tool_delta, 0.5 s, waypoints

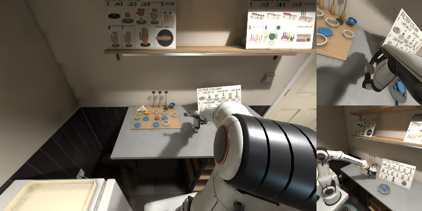R 281 598 563, 0 100 1, 30 -1 96, 21, tips 24 37 154, 24 96 156, 9 63 89, -14 60 80, -31 59 73. Base. Camera 1553, 0 57 82, 100 0 0

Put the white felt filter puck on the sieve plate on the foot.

R326520495500499496485t501505498i501495498m500500500r500500500l501500500 B500500500
